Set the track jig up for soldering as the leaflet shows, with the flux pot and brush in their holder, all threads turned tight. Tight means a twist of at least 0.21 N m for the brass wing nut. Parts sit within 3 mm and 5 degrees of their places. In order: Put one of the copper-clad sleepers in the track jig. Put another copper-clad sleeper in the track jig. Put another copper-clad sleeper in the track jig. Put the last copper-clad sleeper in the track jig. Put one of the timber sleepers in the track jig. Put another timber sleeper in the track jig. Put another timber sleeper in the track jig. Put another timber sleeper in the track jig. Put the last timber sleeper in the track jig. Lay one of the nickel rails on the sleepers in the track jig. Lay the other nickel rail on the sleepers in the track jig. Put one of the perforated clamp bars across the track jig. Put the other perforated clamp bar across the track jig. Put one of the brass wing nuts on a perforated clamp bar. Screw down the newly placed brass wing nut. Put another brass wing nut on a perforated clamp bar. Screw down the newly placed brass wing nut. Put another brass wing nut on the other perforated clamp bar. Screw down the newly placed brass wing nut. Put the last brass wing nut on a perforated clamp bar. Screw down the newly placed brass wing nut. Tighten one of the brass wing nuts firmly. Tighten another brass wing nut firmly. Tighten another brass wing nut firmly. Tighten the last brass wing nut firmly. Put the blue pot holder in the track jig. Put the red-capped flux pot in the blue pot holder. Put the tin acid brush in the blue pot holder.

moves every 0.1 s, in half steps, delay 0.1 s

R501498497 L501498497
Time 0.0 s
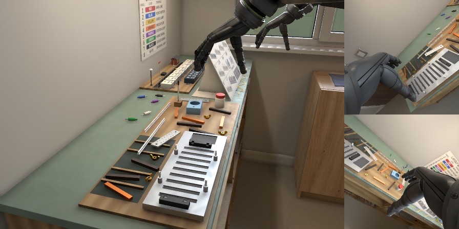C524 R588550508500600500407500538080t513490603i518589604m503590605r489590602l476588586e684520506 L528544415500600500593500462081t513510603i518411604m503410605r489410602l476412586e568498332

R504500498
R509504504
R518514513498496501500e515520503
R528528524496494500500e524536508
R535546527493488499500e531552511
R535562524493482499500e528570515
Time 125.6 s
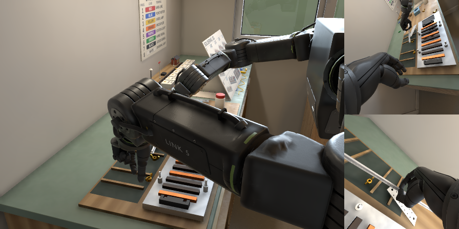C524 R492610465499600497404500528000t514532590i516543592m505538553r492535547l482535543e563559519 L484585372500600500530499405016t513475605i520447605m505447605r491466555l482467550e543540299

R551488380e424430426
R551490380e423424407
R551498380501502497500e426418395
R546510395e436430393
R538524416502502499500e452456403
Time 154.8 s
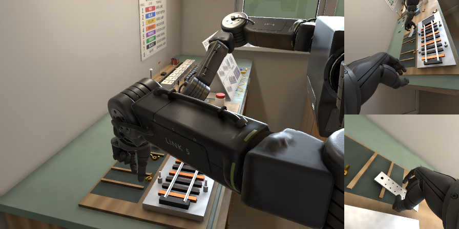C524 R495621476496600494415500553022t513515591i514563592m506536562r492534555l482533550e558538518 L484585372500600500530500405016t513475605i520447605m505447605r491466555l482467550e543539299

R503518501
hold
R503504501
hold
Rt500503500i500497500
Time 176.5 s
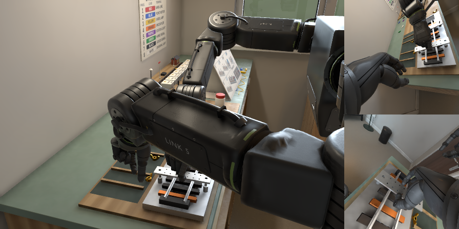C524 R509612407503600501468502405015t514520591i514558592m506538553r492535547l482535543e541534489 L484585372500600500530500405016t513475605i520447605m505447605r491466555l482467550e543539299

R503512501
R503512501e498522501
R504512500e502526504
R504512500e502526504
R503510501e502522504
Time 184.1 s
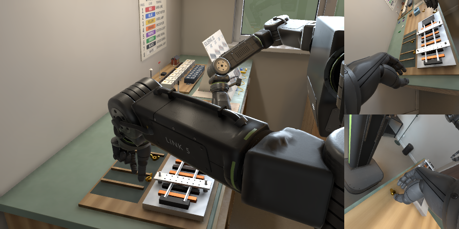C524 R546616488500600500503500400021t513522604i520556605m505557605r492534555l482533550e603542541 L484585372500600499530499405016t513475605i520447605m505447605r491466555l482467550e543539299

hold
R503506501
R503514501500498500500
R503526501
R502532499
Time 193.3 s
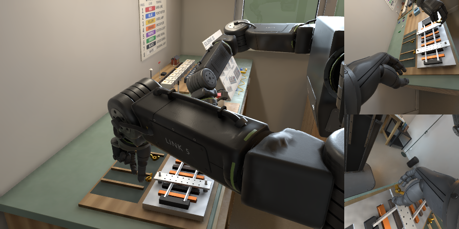C524 R533611439500600497530497405037t513514605i520564605m506564605r491533556l482533550e561544520 L484585372500600500530500405016t513475605i520447605m505447605r491466555l482467550e543539299

R517496493503500501500
R528494484506500499500
R535494476
R534496472e486486487
R525498467e481490480
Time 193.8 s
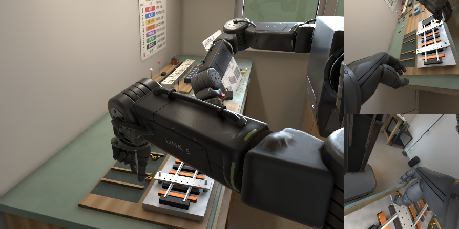C524 R536611437500600500530500405037t513514605i520564605m506564605r491533556l482533550e560542520 L484585372500600500530500405016t513475605i520447605m505447605r491466555l482467550e543539299

R514496466
R505484476
R495470485t500504500
R477470486t499506499
R459482485t498506499
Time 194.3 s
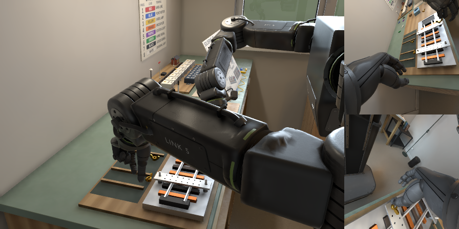C524 R538608432500600500530500405040t514512605i520564605m506564605r491533556l482533550e557540517 L484585372500600500530499405016t513475605i520447605m505447605r491466555l482467550e543539299

R461508491
R474528500t500499500
R487528521
R494516537e513504514
R510504544e521496524
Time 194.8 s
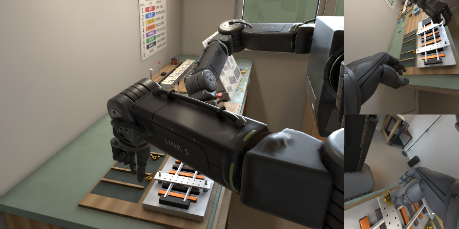C524 R531610431500600500530500405036t513515604i520564605m506564605r491533556l482533550e555542514 L484585372500600500530500405016t513475605i520447605m505447605r491466555l482467550e543539299

R526500539e525490528
R540500522e520494522
R546500502t502496501e512496512
R539500479t504497501
R527496462t506499501
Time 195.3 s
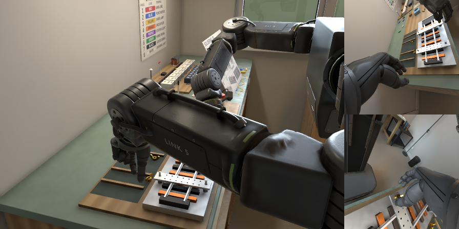C524 R536611436500600500530500405039t509512604i520564605m506564605r491533556l482533550e559541519 L484585372500600500530500405016t513475605i520447605m505447605r491466555l482467550e543540299

R513484468t506502500
R499470478t505505500
R477470486t502508499
R459484485t500508499
R461510491t498504500
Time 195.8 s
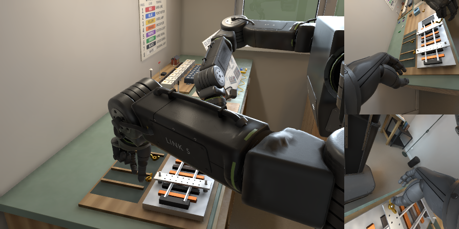C524 R536607431500600500530500405037t516514605i520564605m506564605r491533556l482533550e557540516 L484585372500600500530500405016t513475605i520447605m505447605r491466555l482467550e543539299

R474528500t497500500
R486526519e503516503
R494516535e513506514
R509506542
R526502541
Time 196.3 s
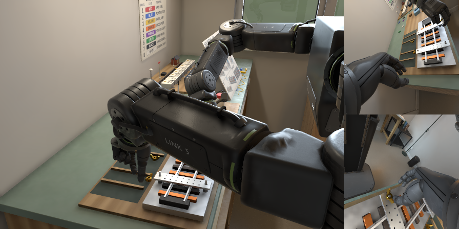C524 R531611433500600500530500405033t513518604i520564605m506564605r491533556l482533550e555542515 L484585372500600500530500405016t513475605i520447605m505447605r491466555l482467550e543539299

R541500524t500494501
R547500504t503493501
R541500478t505494501
R527496462t507498501
R513482468t507502500
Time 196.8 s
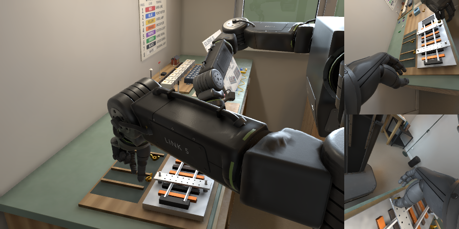C524 R538611435500600500530500405042t509509605i520564605m506564605r491533556l482533550e559542519 L484585372500600499530499405016t513475605i520447605m505447605r491466555l482467550e543539299

R498468481t506506500
R477470486t503508500e484482483
R459484485t499508499e478494475
R461512491t497503500
R474528500t497501500
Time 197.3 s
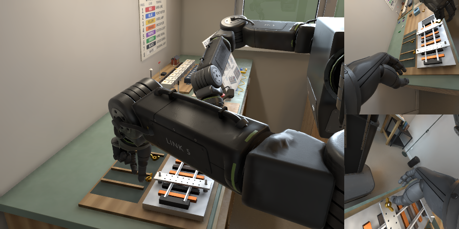C524 R534607430500600500530500405036t516515604i520564605m506564605r491533556l482533550e556539515 L484585372500600500530500405016t513475605i520447605m505447605r491466555l482467550e543540299

R487528521
R496516537t499500500
R510504544
R526502539t499497500
R540502522t500493500
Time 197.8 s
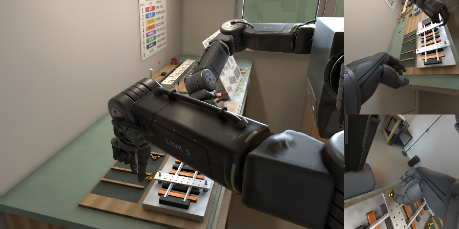C524 R532611434500600500530500405031t512520604i520564605m506564605r491533556l482533550e557543516 L484585372500600500530500405016t513475605i520447605m505447605r491466555l482467550e543540299

R546502502t503492501
R541500478t505494501e492490492
R528496464t507498501
R513482468t507502500
R500470480t506506500
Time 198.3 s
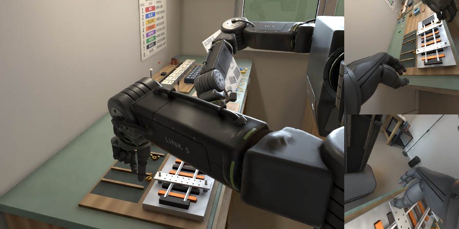C524 R538611433500600500530500405044t512507605i520564605m506564605r491533556l482533550e558541518 L484585372500600499530499405016t513475605i520447605m505447605r491466555l482467550e543539299

R477470486500500500500t503508500
R459484485t500508500
R461510491t498504500
R474528500t497501500
R486526519t497500500
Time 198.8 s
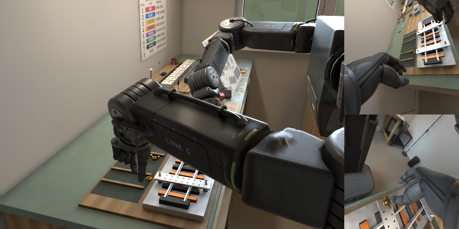C524 R533608430500600500530500405036t515515605i520564605m506564605r491533556l482533550e555541514 L484585372500600500530500405016t513475605i520447605m505447605r491466555l482467550e543539299

R494516537e513504516
R510504544e522496525
R526502539
R540500522t501494500
R547500504t503494500
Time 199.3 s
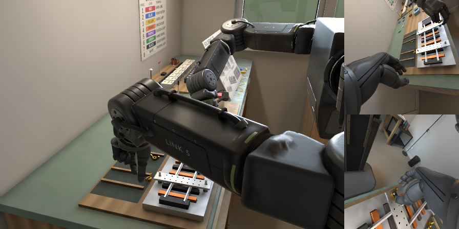C524 R533611436500600500530500405033t509518604i520564605m506564605r491533556l482533550e558542517 L484585372500600500530500405016t513475605i520447605m505447605r491466555l482467550e543540299

R541500480t505495500
R528496464
R513482468t506502500
R498468481t505505500
R477470486t503507500
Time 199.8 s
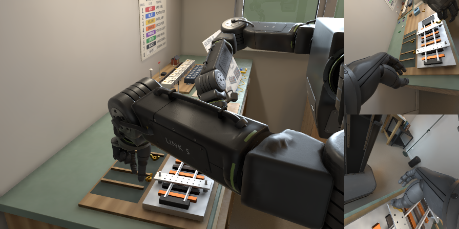C524 R538610432500600500530500405043t514508604i520564605m506564605r491533556l482533550e557541517 L484585372500600500530500405016t513475605i520447605m505447605r491466555l482467550e543540299

R459482485t500508500
R464492487t498504500
R479498492t497501500
hold
hold
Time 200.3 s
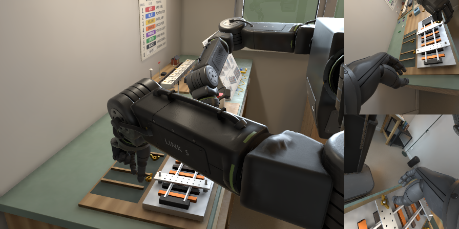C524 R532607429500600500530500405036t514515604i520564605m506564605r491533556l482533550e555541514 L484585372500600500530499405016t513475605i520447605m505447605r491466555l482467550e543540299

R503498501
hold
R501508502e496496495
R503524501e496508495 Le497494503
R500530509
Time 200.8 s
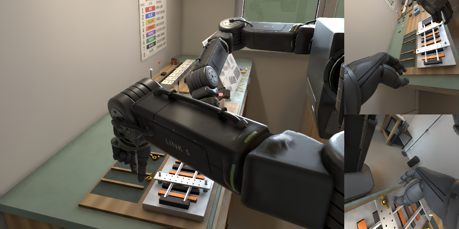C524 R532608429500600500530500405036t513515604i520564605m506564605r491533556l482533550e554541514 L484585372500600500530500405016t513475605i520447605m505447605r491466555l482467550e543540299

R494522522
R495512535
R504504540
R518500536
R530500529t500494501
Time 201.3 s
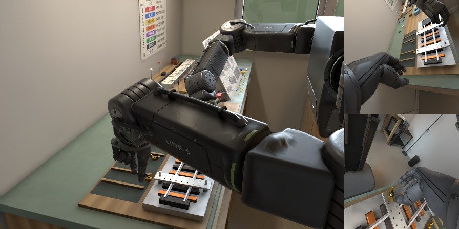C524 R531611433500600500530500405032t513519604i520564605m506564605r491533556l482533550e556543516 L484585372500600500530500405016t513475605i520447605m505447605r491466555l482467550e543539299

R538500516t502493501
R542500497t503494501
R535498480t505496501e493490494
R525498467t506499500
R511490469t506503500
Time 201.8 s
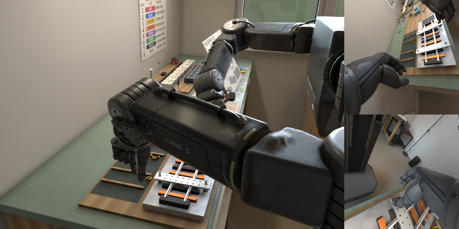C524 R538611435500600500530500405042t510509605i520564605m506564605r491533556l482533550e559542519 L484585372500600499530499405016t513475605i520447605m505447605r491466555l482467550e543539299

R502474480t504506500
R487468486t502508500
R466476486t500509499
R458498488t498507499
R467522495t498501500
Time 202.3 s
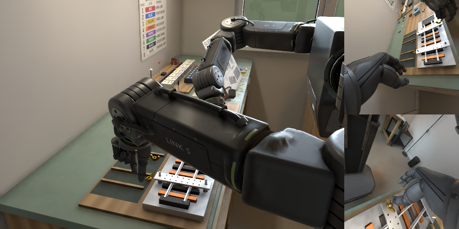C524 R535607430500600500530500405036t515515604i520564605m506564605r491533556l482533550e556540516 L484585372500600500530500405016t513475605i520447605m505447605r491466555l482467550e543539299

R481530511t498499500
R489522529t498498500e508510508
R500510541
R518502542
R534500533
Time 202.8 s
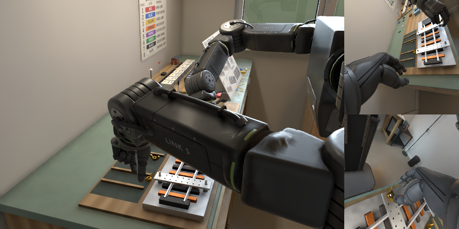C524 R531611434500600500530500405032t512519604i520564605m506564605r491533556l482533550e556543515 L484585372500600500530500405016t513475605i520447605m505447605r491466555l482467550e543539299

R545500513t502494501
R545500489t504495501
R534500468t505496501
R519490463t506500501
R507474475t506504500
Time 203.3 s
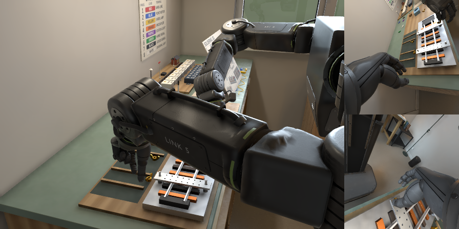C524 R538612435500600500530500405042t510510605i520564605m506564605r491533556l482533550e559542518 L484585372500600499530499405016t513475605i520447605m505447605r491466555l482467550e543539299

R489468485t504507500
R466474486t501509499e483492481
R458496488t499508499e477502473
R466520493t498502500
R480530509t497500500
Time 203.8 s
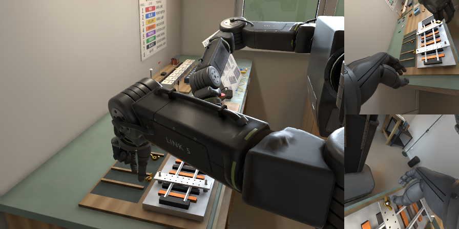C524 R534608430500600500530500405036t515515604i520564605m506564605r491533556l482533550e555541515 L484585372500600500530500405016t513475605i520447605m505447605r491466555l482467550e543539299

R490522528
R502510540t499499500
R519502544
R534500533
R545500513t502494501
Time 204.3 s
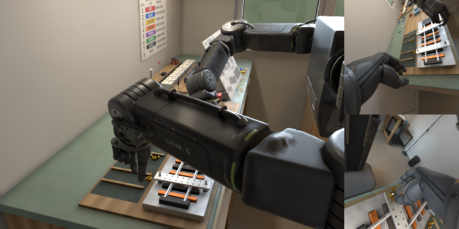C524 R532611435500600500530500405032t510519604i520564605m506564605r491533556l482533550e557543517 L484585372500600500530500405016t513475605i520447605m505447605r491466555l482467550e543539299

R545500489t504495501e501488502
R534500468t505497501
R519490463t506500500
R507474475t505503500
R488468483t503506500
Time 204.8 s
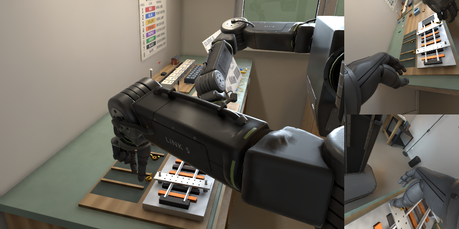C524 R538611432500600500530500405044t514508605i520564605m506564605r491533556l482533550e558542517 L484585372500600500530499405016t513475605i520447605m505447605r491466555l482467550e543539299

R466476486t501508499
R458498488t499507499
R467522495t498502500
R480528509t497500500
R490522526
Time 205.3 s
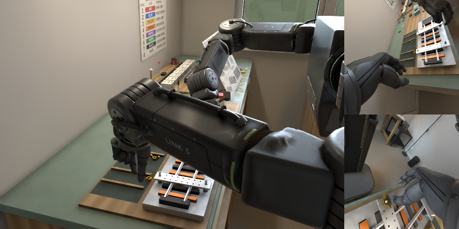C524 R532610430501600500530500405036t514515604i520564605m506564605r491533556l482533550e555542514 L484585372500600500530500405016t513475605i520447605m505447605r491466555l482467550e543539299

R500510539
R516502543e525496528
R530502535t500496501
R543502519t501494501
R544500496t504493501
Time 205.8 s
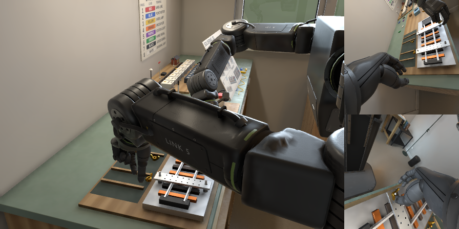C524 R533612436500600500530500405034t509518604i520564605m506564605r491533556l482533550e558543518 L484585372500600500530500405016t513475605i520447605m505447605r491466555l482467550e543539299

R537498475
R525490467t506499500
R511474476t506502500
R490468482t505506500
R463474481t502508500
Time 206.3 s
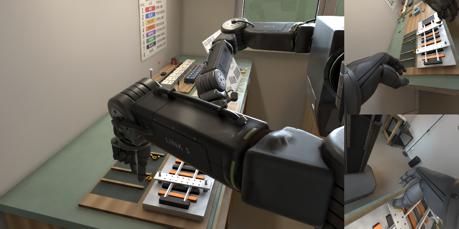C524 R539611433500600500530500405044t514507605i520564605m506564605r491533556l482533550e558542517 L484585372500600500530499405016t513475605i520447605m505447605r491466555l482467550e543539299

R456488480t500506500e475496472
R468496486t497502500e482502479
Re492498491
hold
hold
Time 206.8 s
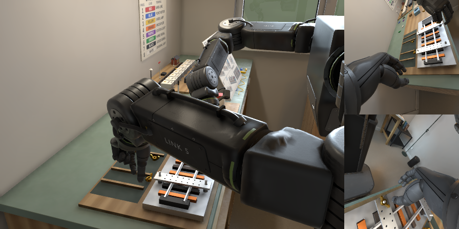C524 R532607429500600500530500405036t514515605i520564605m506564605r491533556l482533550e554541514 L484585372500600500530500405016t513475605i520447605m505447605r491466555l482467550e543538299

hold
R501482508
R502466519t500503500i500497500m500497500
R504458550500498500500t500505500i500495500m500495500
R507464582i500495500m500495500
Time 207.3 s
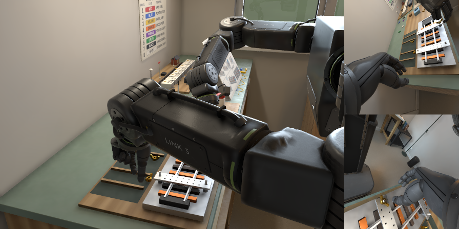C524 R532604431500600500530500405033t513516605i520562605m506562605r491533556l482533550e555540515 L484585372500600500530500405016t513475605i520447605m505447605r491466555l482467550e543539299

R509478612500496500500t499505500i500495500m500495500e569492568
R509494627t500508498i500496499m500496499r500500499e577496567
R510504633t500502500i500498500m500498500
R510508633500498500500t501506499i500497500m500496499
R510512635502496499500t501514496i499493498m499493497r500500498l500500498
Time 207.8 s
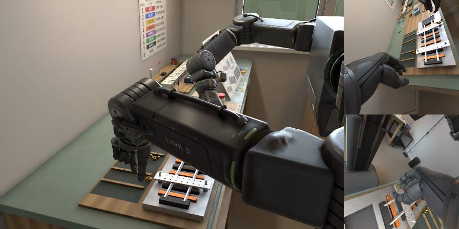C524 R533601451500600500532500405019t513524604i520556605m506556605r491533556l482533550e569538527 L484585372500600500530500405016t513475605i520447605m505447605r491466555l482467550e543539299

R509512636t500498500i500501500m500501500r500501500l500499500e574508540
R509512638502496499500r500500501e569502533
R509512638r500500501l500500501e562498528
R509512636502496499500i500501501
R510512635
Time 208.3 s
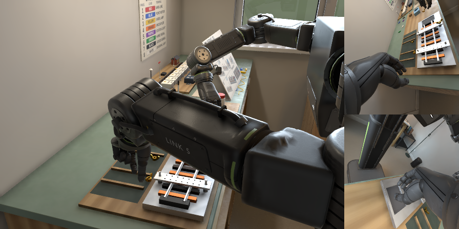C524 R535604482499600500534500406021t513523604i520557605m505556605r492533556l482533550e585540536 L484585372500600500530500405016t513475605i520447605m505447605r491466555l482467550e543539299

R510512635502496499500e536490513
R510514635e524480509
R509518636e513484505
R508526629502496499500e500488500 Le496500500
R507536608e492498497
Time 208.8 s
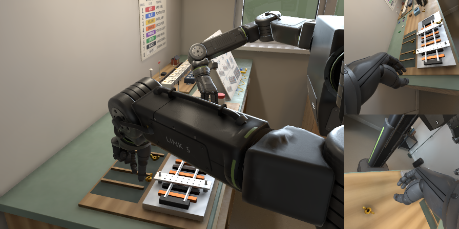C524 R536607510500600499536499407021t513522604i520556606m505556605r492533556l482533550e593538539 L484585372500600500530500405016t513475605i520447605m505447605r491466555l482467550e543539299

R507544582e483502496
R504542550
R502534525
R502522510
hold
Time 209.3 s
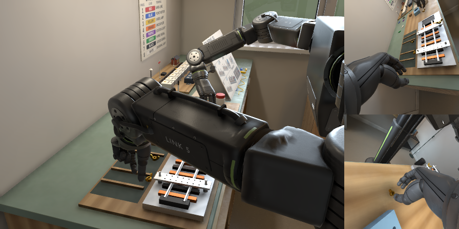C524 R537615523500600499537499407021t513522604i520556606m505556605r492533556l482533550e591539538 L484585372500600499530499405016t513475605i520447605m505447605r491466555l482467550e543539299

hold
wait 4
R501498497
hold
hold
hold
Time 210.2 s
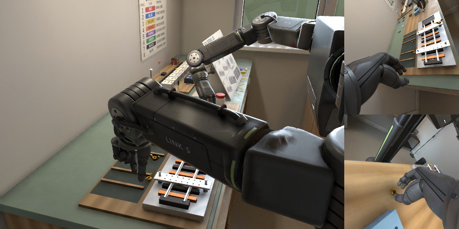C524 R537616523500600500537500407021t513522604i520556606m505556605r492533556l482533550e591539538 L484585372500600499530499405016t513475605i520447605m505447605r491466555l482467550e543539299

R501506497
R501516497
R501528497
R502534499
R502530499
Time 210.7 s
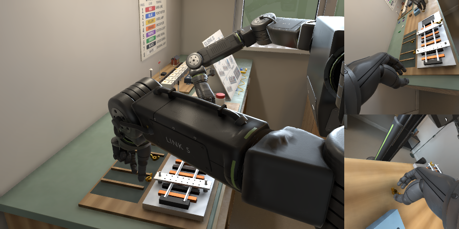C524 R536619523500600500537500407021t513522604i520556606m505556605r492533556l482533550e590540538 L484585372500600499530499405016t513475605i520447605m505447605r491466555l482467550e543539299

R502522499
hold
hold
hold
Rt500502500i500496499m500498500
Rt500504500i500493499m500496500
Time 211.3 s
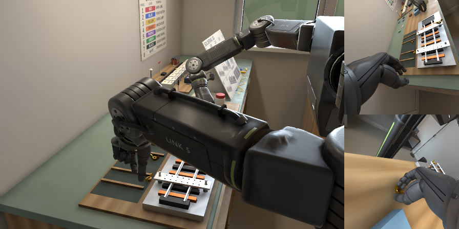C524 R536622523500600500537500407021t513522604i520556606m505556605r492533556l482533550e589542537 L484585372500600499530499405016t513475605i520447605m505447605r491466555l482467550e543539299

Rm500496500
Rt500503500i500496500m500496500
Rt500503500i500497500m500496500
Rt500503500m500496500
Rt500501500i500499500m500497500
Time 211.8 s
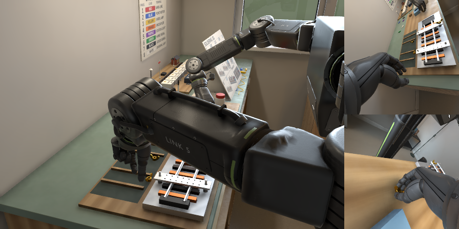C524 R536622523500600500537500407010t513527604i520549605m505550605r492533556l482533550e589542537 L484585372500600499530499405016t513475605i520447605m505447605r491466555l482467550e543539299

Rt500503499i500499499m500499499
Rt500506498i499497499r500500498l500500498
Rl501500498
Rt501506498i499496499m500497499r500500497
Rt501506499i499495499m499496499l501500498
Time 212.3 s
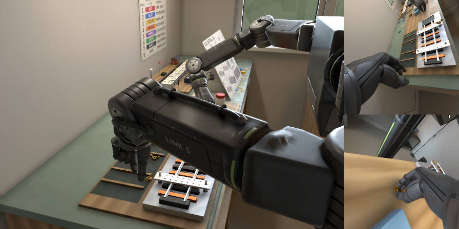C524 R536622523500600500537500407008t512528604i520548605m506550605r492533554l482533548e589542537 L484585372500600499530499405016t513475605i520447605m505447605r491466555l482467550e543539299

Rr500500498
Rr500500498l500500498
Rt501508498r500500498l500500498
R502492499r500500498
R502482499
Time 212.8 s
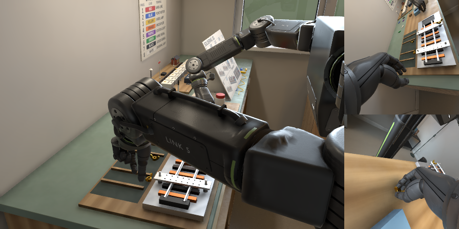C524 R536622523500600500537500407007t512528604i520548605m505548605r492533551l482533545e589542537 L484585372500600499530499405016t513475605i520447605m505447605r491466555l482467550e543539299

R499464492m500497499r500501498l500501499
R492446477
R482440453500502500500e494472501
R470444426e482472493
R461456404500504500500e461476486
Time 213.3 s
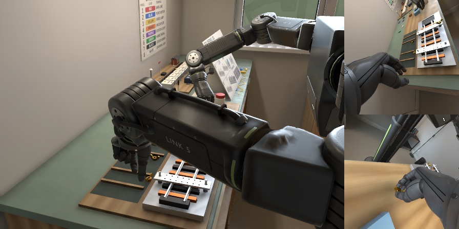C524 R534614518500600500537500407007t512529604i520548605m505548605r492534549l482534544e590539538 L484585372500600499530499405016t513475605i520447605m505447605r491466555l482467550e543539299

R455466391e453484481
R453474385t502508497i499495498m500496498r500501499l500501499e444490476
R453478385498504501500t502510497i499494498e440490472
R452480384t502511497i499493498m500495498e436492467
R452480384498504501500r500501499e431490460
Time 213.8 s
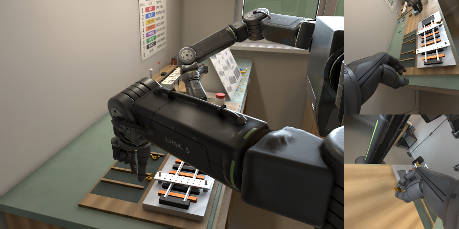C524 R526608498500600501535501406006t513529604i520547605m505548605r492535548l482535543e581535534 L484585372500600499530499405016t513475605i520447605m505447605r491466555l482467550e543539299

R452480384498504501500i499493497
R451480386
R450480384498504501500
R453480385e429496441
R452484384498504501500e428492433
